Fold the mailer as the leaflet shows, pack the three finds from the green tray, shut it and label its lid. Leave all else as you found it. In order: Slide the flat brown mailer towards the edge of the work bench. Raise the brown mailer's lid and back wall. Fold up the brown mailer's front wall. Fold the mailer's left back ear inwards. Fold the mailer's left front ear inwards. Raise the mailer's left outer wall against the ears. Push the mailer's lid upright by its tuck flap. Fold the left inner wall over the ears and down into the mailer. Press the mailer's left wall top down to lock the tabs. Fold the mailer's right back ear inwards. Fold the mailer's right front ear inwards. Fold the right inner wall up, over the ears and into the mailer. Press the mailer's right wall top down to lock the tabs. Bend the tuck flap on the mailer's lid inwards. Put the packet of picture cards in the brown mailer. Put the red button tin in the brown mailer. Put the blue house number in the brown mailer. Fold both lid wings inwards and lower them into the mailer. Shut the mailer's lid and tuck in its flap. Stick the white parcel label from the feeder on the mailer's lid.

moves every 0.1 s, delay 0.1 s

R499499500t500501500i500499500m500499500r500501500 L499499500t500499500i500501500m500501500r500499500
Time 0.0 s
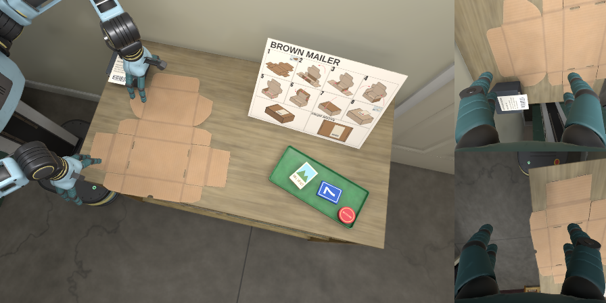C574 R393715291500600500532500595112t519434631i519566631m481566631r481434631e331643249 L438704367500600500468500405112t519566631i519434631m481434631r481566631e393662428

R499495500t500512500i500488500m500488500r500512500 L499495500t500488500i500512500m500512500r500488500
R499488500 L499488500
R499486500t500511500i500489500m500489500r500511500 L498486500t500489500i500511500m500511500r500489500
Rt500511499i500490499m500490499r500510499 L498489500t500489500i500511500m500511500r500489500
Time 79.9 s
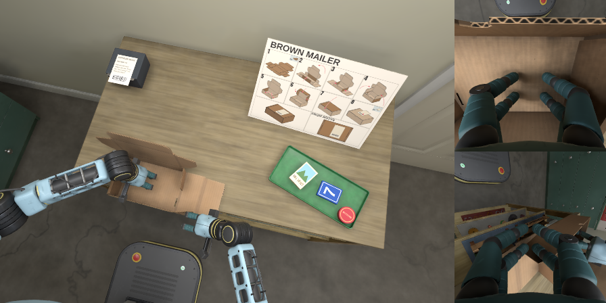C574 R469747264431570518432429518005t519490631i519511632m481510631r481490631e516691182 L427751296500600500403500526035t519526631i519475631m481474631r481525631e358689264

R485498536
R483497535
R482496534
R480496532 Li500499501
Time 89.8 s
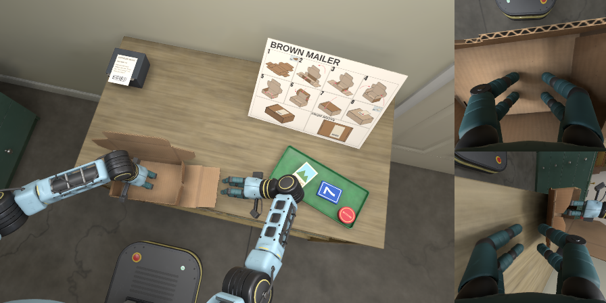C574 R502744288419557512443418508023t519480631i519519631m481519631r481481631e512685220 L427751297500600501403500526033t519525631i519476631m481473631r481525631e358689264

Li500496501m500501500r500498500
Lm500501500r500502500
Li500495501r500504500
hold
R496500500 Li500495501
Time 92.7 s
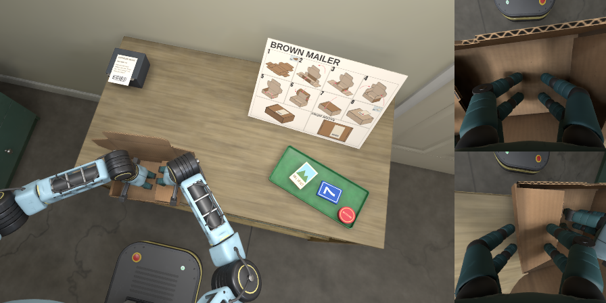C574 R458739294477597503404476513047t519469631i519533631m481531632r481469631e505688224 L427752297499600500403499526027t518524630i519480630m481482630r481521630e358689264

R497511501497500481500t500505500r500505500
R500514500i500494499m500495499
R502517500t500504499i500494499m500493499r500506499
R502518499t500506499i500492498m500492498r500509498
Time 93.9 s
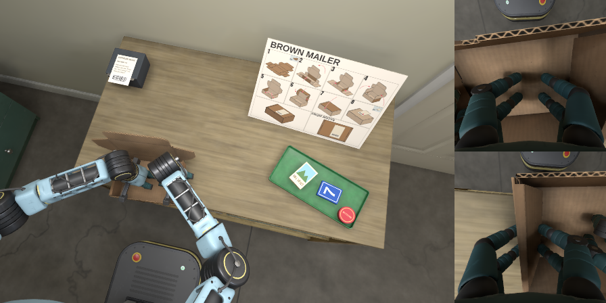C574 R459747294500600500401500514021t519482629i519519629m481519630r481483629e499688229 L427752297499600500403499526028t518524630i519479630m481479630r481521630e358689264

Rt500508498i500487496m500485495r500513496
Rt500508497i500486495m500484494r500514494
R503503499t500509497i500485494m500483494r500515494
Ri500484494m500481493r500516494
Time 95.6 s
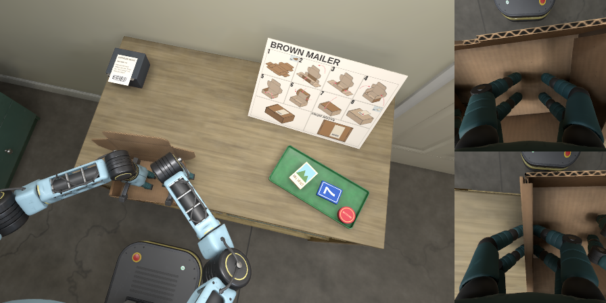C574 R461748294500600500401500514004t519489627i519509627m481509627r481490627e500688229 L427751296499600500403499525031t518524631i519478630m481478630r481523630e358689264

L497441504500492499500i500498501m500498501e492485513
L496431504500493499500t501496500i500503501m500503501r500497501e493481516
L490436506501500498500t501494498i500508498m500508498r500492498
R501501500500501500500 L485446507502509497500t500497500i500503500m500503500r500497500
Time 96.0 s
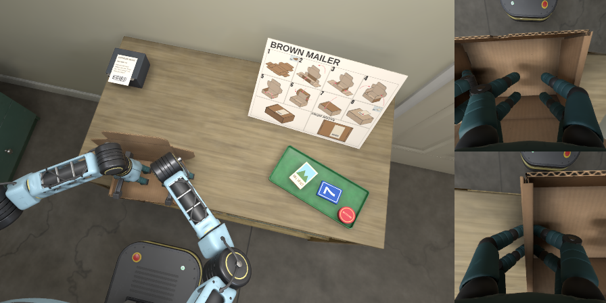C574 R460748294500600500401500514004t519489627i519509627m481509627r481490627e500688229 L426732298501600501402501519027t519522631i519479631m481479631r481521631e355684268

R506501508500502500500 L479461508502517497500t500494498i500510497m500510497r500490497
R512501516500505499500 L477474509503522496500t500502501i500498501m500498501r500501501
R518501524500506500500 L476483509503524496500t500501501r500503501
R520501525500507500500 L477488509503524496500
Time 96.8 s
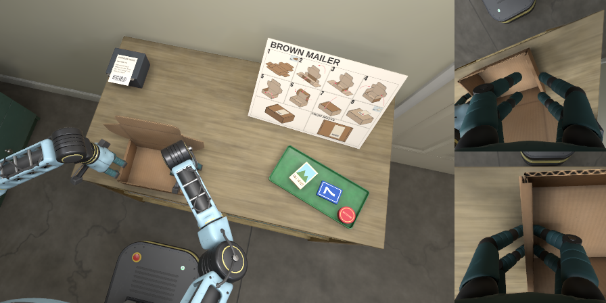C574 R467748303500600500402500521004t519489627i519509627m481509627r481490627e498685233 L413719304510599504420506559025t519521631i519479631m481479631r481521631e340679270

L477490509503525496500
L477490509503525496500
L477491509503524496500
L477491508503524496500
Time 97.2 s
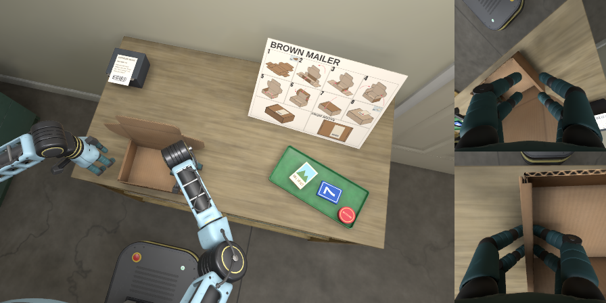C574 R467748303500600500402500522004t519489627i519509627m481510627r481490627e497685233 L406716307516599504439507579025t519521631i519479631m481479631r481521631e331676269

L477490508503524496500
L477490508503525496500
L477490509503525496500
L477490509503525496500
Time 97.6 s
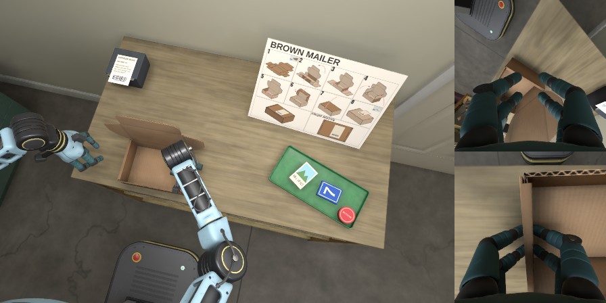C574 R467748303500600500402500522004t519489627i519509627m481509627r481490627e497685233 L398713310522597502466506594025t519521631i519479631m481479631r481521631e323673267

L477490509503525496500
L477490509503525496500
L477490509503525496500
L478490508503525496500
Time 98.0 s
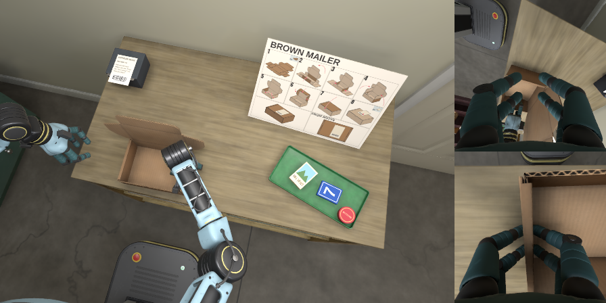C574 R467748303500600500402500522004t519489627i519509627m481509627r481490627e497685233 L390710313527596498493504600025t519521631i519479631m481479631r481521631e318670266

L477490508503525496500
L479490508503523496500
L484493506502517497500
hold
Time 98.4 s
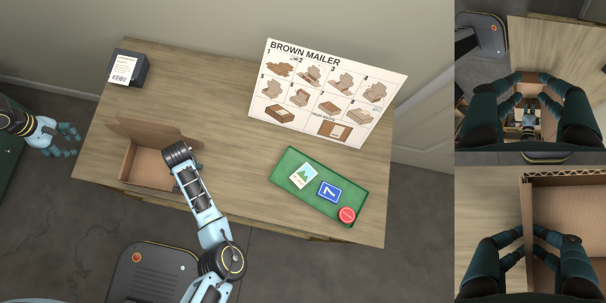C574 R467748303501600500402501522004t519489627i519509627m481509627r481490627e497685233 L384707315530595494516501599025t519521631i519479631m481479631r481521631e315668265

L497498501501504499500
hold
hold
hold
hold
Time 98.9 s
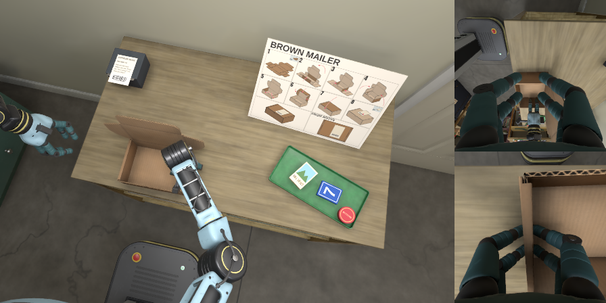C574 R467748303501600500402501522004t519489627i519509627m481509627r481490627e497685233 L383706316531595493522500598025t519521631i519479631m481479631r481521631e314668264

B507496499
B519490499
Rt500513493i500482491m500477487 B531484498
R504502503 B539479497
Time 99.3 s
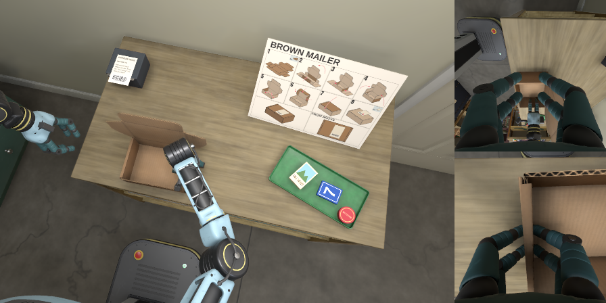C574 R471748308501600500402501522004t519489627i519509627m481510627r481490627e502685239 L387706321531595493522500598025t519521631i519479631m481479631r481521631e320668271

B543477497
B542478498
B536481498
B525486498
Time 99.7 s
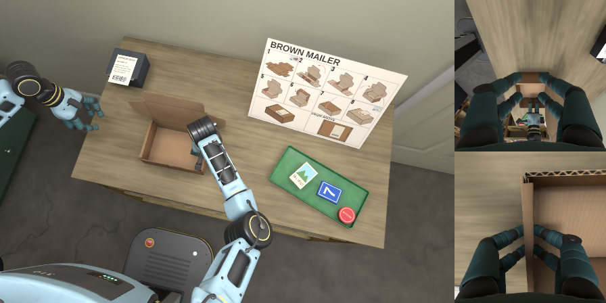C574 R486748323500600500403500523004t519490627i519509627m481510627r481490627e516685253 L402707337530595493523500597025t519521631i519479631m481479631r481521631e333668286

B512494499
hold
hold
hold
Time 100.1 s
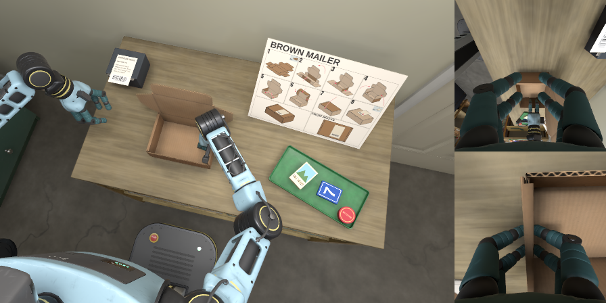C574 R489748325500600500403500523004t519490627i519509627m481509627r481490627e518685255 L404706339530595493523500597025t519521631i519479631m481479631r481521631e335668289

Rt500513494r500524485
hold
hold
hold
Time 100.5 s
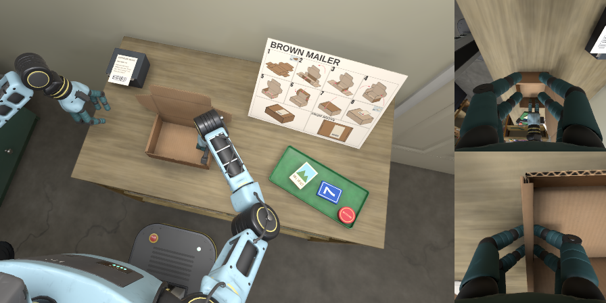C574 R488748325500600500403500523004t519490627i519509627m481510627r481490627e518685255 L404706340530595493523500597025t519521631i519479631m481479631r481521631e335668289

hold
R500499499t500508497i500489495m500486493r500515493
Rt500501499i500498499m500497499r500503499
Rt500498500i500502500m500502500r500498500
Rt500498500i500502500m500502500r500498500
hold
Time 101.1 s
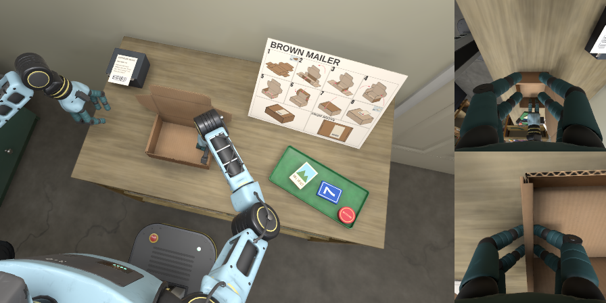C574 R488748325500600500403500523008t519487627i519511628m481512628r481488628e518685255 L404706340531595493523500597025t519521631i519479631m481479631r481521631e335668289

hold
R501496498
R501486498
R501476498500499500500
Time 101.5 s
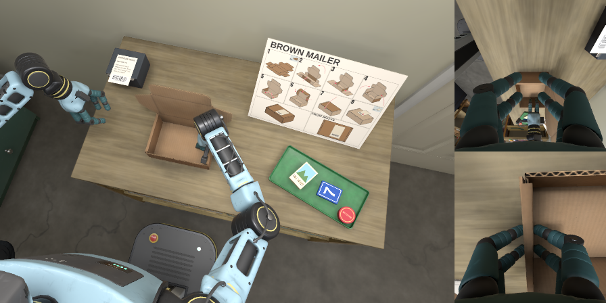C574 R488748325500600500403500523009t519487628i519512628m481513628r481487628e518685255 L404706340531595493523500597025t519521631i519479631m481479631r481521631e335668289

R500469498
R500466498501499503500t500494503i500507503m500507503r500494503
R501465498502499508500i500508504r500493504
R502468497503499513500t500503503i500502503m500501503r500498503
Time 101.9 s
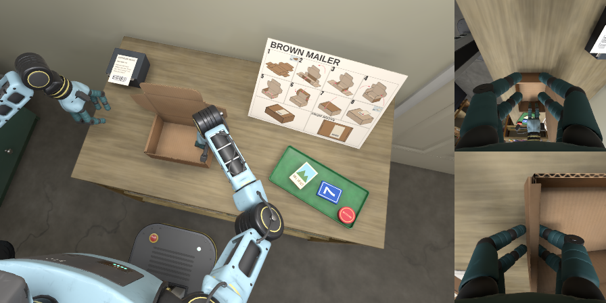C574 R488738325499600501402499522015t519484629i519515629m481515629r481485629e521683255 L404706340531595493523500597025t519521631i519479631m481479631r481521631e335668289

R504479497503500518500t500507501i500498501r500502501
R506488496504500520500t500504500i500495500m500496500r500505500 L506493499502500501500t500502500i500498500m500498500r500502500
R508495496504500522500t500503500i500495500m500495500r500505500 L518479499506499502500
R508497497505500522500i500495500m500495500r500505500 L531464499511499504500t500502500i500498500
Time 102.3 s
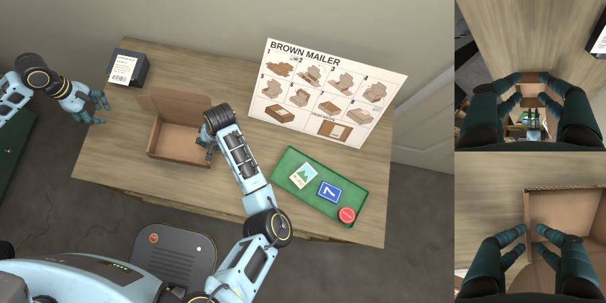C574 R489732325481598504404480521011t519488631i519514631m481515631r481486631e527684249 L405706340530595494523499597027t519522631i519478631m481478631r481522631e336667289

R509499497505500522500t500507498i500490496m500489496r500510496 L541454499514498505500
R508502497504500519500t500501500i500498500m500498500r500502500 L546451499516498505500
R506508497503500513500 L550454500515498505500
R503512498 L554459502515499505500
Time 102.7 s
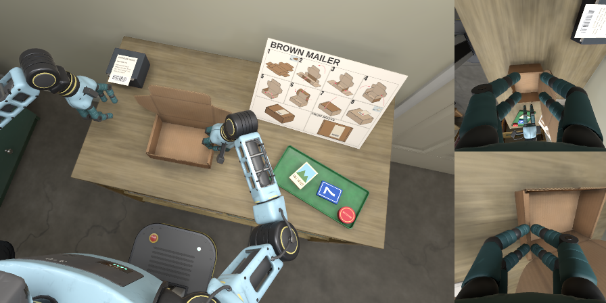C574 R490731324461592508410460520000t519492630i519508629m481508630r481492629e529685245 L415694340526596506521488597030t519523631i519477631m481477631r481523631e342665294

R500514499 L557467504513498505500
R500512499 L561475506512498506500
R499511499 L564483508510498506500
R500511499 L566489509509498506500
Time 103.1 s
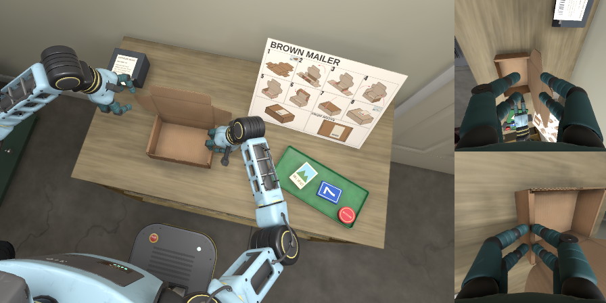C574 R491735324456589510413455519004t519490631i519510631m481510631r481490631e529687243 L435682342519596522521474594030t519523631i519477631m481477631r481523631e362658303

R500512498 L567493509508498506500
R500513498 L567496510508498505500
L567497512508498505500
Rm500498500 L560498511507498505500
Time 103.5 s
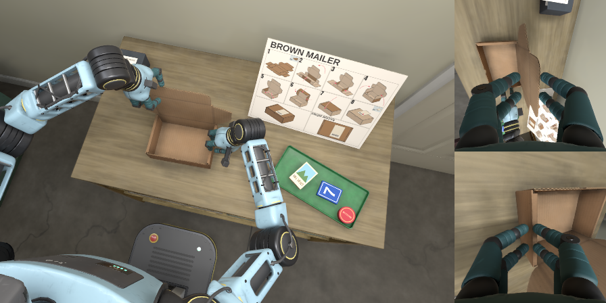C574 R491737324455589511413454519007t519490631i519513631m481513631r481490631e529687243 L456679345512595530521468593030t519523631i519477631m481477631r481523631e384652304

Ri500497500m500497500 L541499508
R499510499i500496500m500496500
Ri500495500m500495499
Ri500494499m500494499
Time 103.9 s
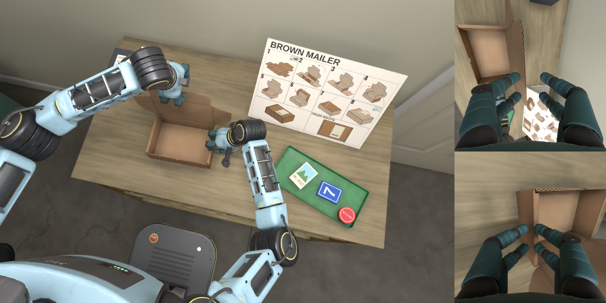C574 R491737324454588511414453519008t519490631i519514631m481514632r481490631e529687243 L469679347507594535521465591030t519523631i519477631m481477631r481523631e396648302

Ri500493499m500493499
Rm500493499
Ri500493499
Ri500493500m500493499
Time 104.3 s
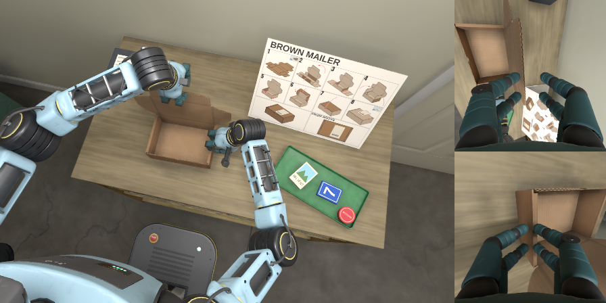C574 R491737324454588511414453519006t519490631i519512631m481512631r481490631e528687243 L469679347508593535521464591030t519523631i519477631m481477631r481523631e396648302

L500501502
hold
Ri500493499 L501501502
Rm500494499
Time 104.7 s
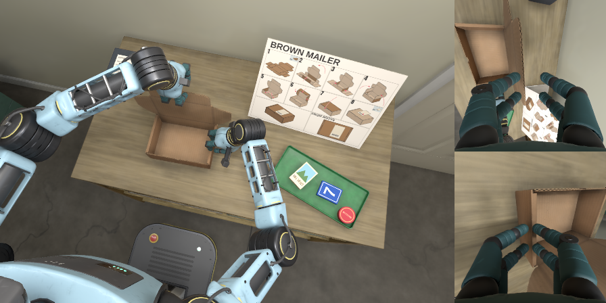C574 R491736324454588511414453519005t519490631i519511632m481511631r481490631e528687243 L469679348508593535520464591030t519523631i519477631m481477631r481523631e396648302

hold
Rm500494499
hold
L500501501
L499508500500499500500
Rm500494499 L499516500501498500500t500496500i500503500m500503500r500496500
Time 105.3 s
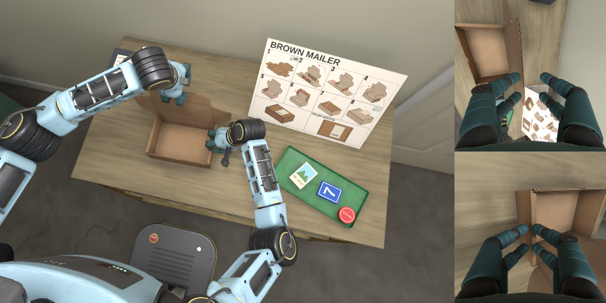C574 R491736324454588511414453519005t519490631i519511631m481511631r481490631e528687243 L469679348508593535520464591030t519523631i519477631m481477631r481523631e396648302

L498524499t500495500i500505500m500505500r500495500
Ri500493498 L498527499502498500500t500495500r500495500
L499529499502499499500t500495500i500505500m500505500r500495500
L500529499503499499500t500495500i500505500m500505500r500495500
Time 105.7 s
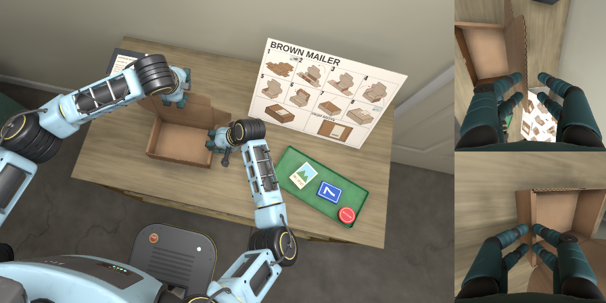C574 R491736324454588511414453519004t519490631i519510631m481510631r481490631e528687243 L468686348507593537518463591021t519518631i519481631m481481631r481518631e394653302

L500522500t500495500i500505500r500495500
L500513500t500495500i500505500m500505500r500495500
L500506500501500500500t500495500i500505500m500505500r500495500
Rm500494498 Lt500495500i500505500r500495500
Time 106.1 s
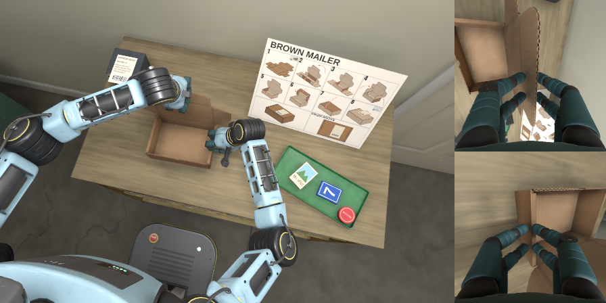C574 R491736324454588511414453519004t519490631i519510631m481510631r481490631e528687243 L468693347508592539518460590010t519513631i519486631m481486631r481514631e393656301

Lt500495500i500505500m500505500r500495500
Lt500495500i500505500m500505500r500495500
Ri500494499 L501501503505500499500t500500499i500499500m500505500r500495500
Ri500495499 L501502505512500498500t500492496i500511495m500511495r500489495
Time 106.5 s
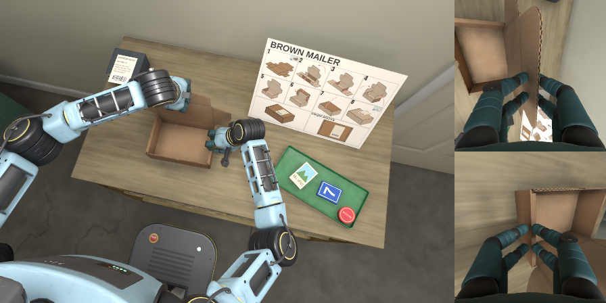C574 R491736324454588511414453519004t519490631i519510631m481510631r481490631e528687243 L468693347508592539518460590002t519508632i519490631m481490631r481509632e393656302

Rm500495499 L501503507518500497500t500483490i500525485m500523486r500476485
L501504507522500496500t500475485i500535475m500534475r500466474
L502504510523500496500i500534476
L503505513523500495500t500477486i500532478m500532477
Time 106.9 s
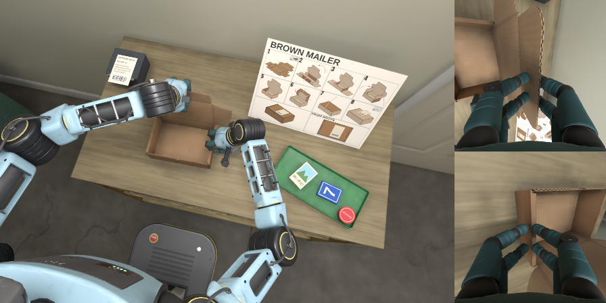C574 R491736324454588511414453519004t519490631i519510631m481510631r481490631e528687243 L468694349511582556516443581000t519507630i519493630m481493630r481506631e388659302

L504507517521500496500
L504509521518500496500
L504512522516500497500
Rm500495499 L504515522514500497500
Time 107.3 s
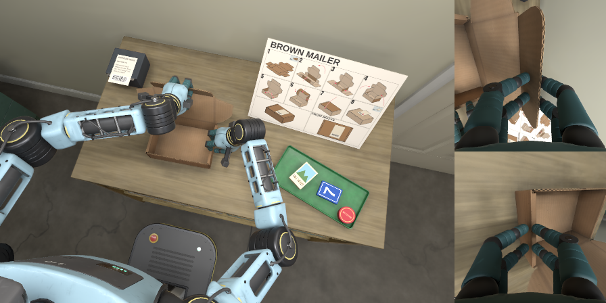C574 R491736324454588511414453519004t519490631i519510631m481510631r481490631e528687243 L470695355514569572513427567000t519507630i519493630m481493630r481506631e387661302

L504519519513500498500
L503523514512500498500
L501527506511500498500
Ri500495499 L500528499511500498500
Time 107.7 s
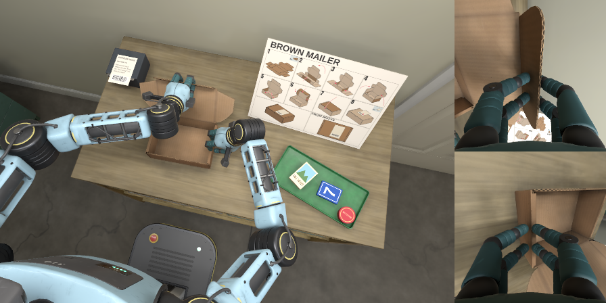C574 R491736324455588511414453519004t519490631i519510631m481510631r481490631e528687243 L471699360515559579512419558000t519507630i519493630m481493630r481506631e388663301

L499523495509500498500
hold
L498501492499500500500
L498488488493500501500t500482490i500529481m500528481r500473482
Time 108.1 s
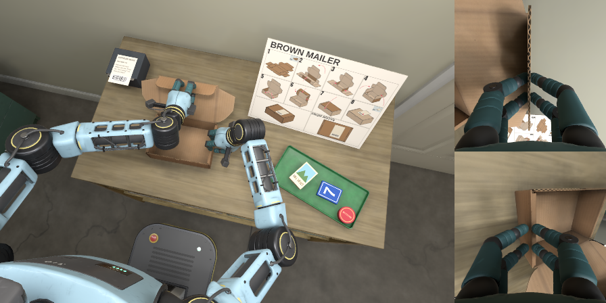C574 R491736324455588511414453519004t519490631i519510631m481510631r481490631e528687243 L471706360517549585510413549000t519505629i519492630m481492630r481505629e387668300

L497478483488500502500t500493497i500513494m500513494r500488494
L496473481484500503500t500501500i500499500m500499500r500501500
L496470479482500504500t500503500i500498499m500498499r500503500
L496469478481500504500t500505500i500496499m500496499r500505500
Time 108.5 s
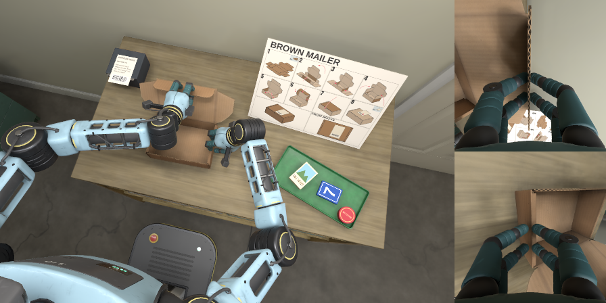C574 R491737324454588511414453519004t519490631i519510631m481510631r481490631e528687243 L470700355516558580511418557000t519506629i519491631m481491631r481506630e386665301

L496469477483500504500t500512501i500489500m500489500r500513501e500481505
Rm500495500 L496468477486501503500t500513501i500487500m500487500r500513501e500481505
L496468477489501502500t500509501i500492501m500492501r500510501
L496469478490500502500m500497500
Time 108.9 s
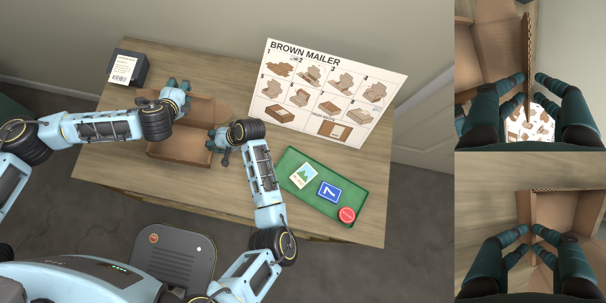C574 R491736324454588511414453519004t519490631i519510631m481510631r481490631e528687243 L468690347513572568514431571022t519519630i519480631m481480631r481518631e385658303

L497476483
L499486490495500501500i500501500m500501500
hold
hold
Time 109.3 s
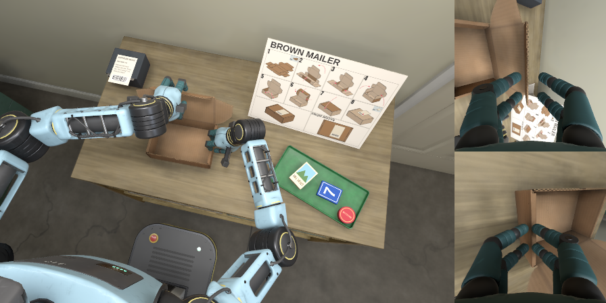C574 R491736324455588511414453519004t519490631i519510631m481510631r481490631e528687243 L467683342512577562515436576025t519520631i519479631m481479631r481521631e386656303

Rm500495499
L500500500
Rt500496500i500499500m500499499r500496500 L499500500
R501508500499499499500t500494500i500501500m500502499r500494500 L483504497495501499500
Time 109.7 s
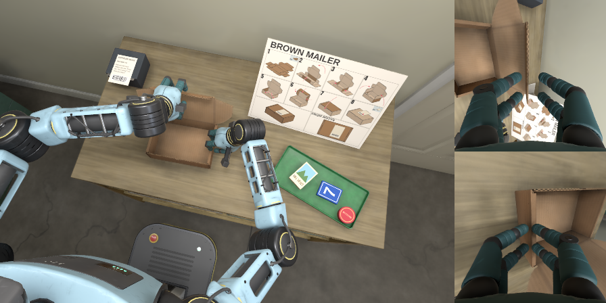C574 R491736324455588511414453519006t519489631i519511631m481511631r481489631e528687243 L467682342512578562515437576025t519520631i519479631m481479631r481521631e386656303

R501502502499498499500t500495500i500502500m500503499r500495500 L462509494489502498500
R500491502499497499500i500501500 L443514490483503497500
R499477502499498498500t500497500i500503500m500504500r500496500 L432515488480504496500
R502466499499501496500t500485500i500517500m500518500r500485500 L428516487479504495500
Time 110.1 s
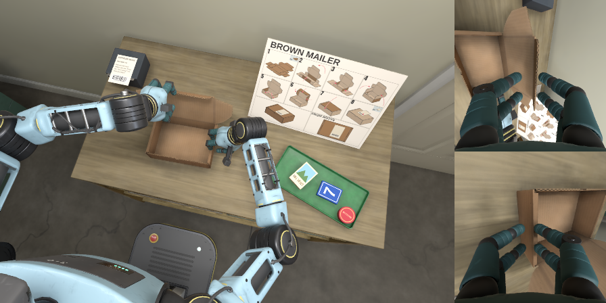C574 R491735325454589509413454517014t519484631i519514631m481514630r481484631e529687244 L454686340516585550515448584025t519520631i519479631m481479631r481521631e371659304

R509461495498503494500t500474500i500529500m500528500r500474500 L428517487479504495500
R520471491497507490500t500475500i500527500m500527500r500474500 L429520489478504496500
R530485488495510486500m500517500 L431523493478504496500
R537496488493513483500 L432528498477503495500
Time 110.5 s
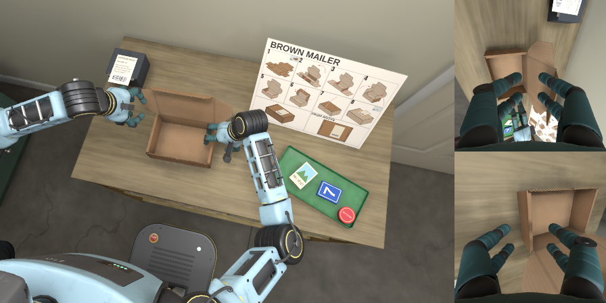C574 R496725323463593509410462523068t519457631i519541632m481541631r481459632e532683244 L431692336523593528517468593025t519520631i519479631m481479631r481521631e349663298

R540502487493514481500 L433531502477502495500
R540503487493514481500r500499500 L433533504476502495500
R541504486493514481500m500501500 L436534505477502495500
R546505484493515482500 L451526504482501496500
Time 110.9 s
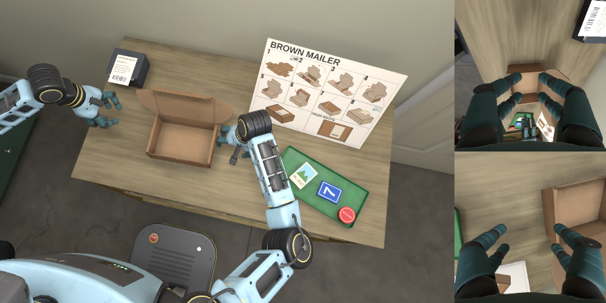C574 R508726320481598506409480538073t519455631i519544631m481544631r481456631e535681242 L413701337528596506518488598025t519520631i519479631m481479631r481521631e338665292

R552506482493516483500 L471516503
R559508480495516488500
R563510478497515493500
R566511477499514497500
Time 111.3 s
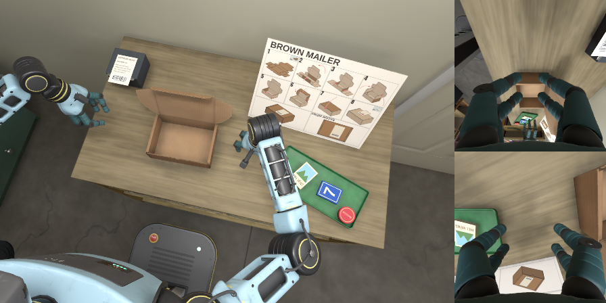C574 R527728313499600501417499555073t519455631i519544631m481544631r481455631e540678237 L403707338531595494519500598025t519520631i519479631m481479631r481521631e332665288

R567512476499514499500 L500499498
R567512477500514499500
R567512477500514499500
R567512477500514499500
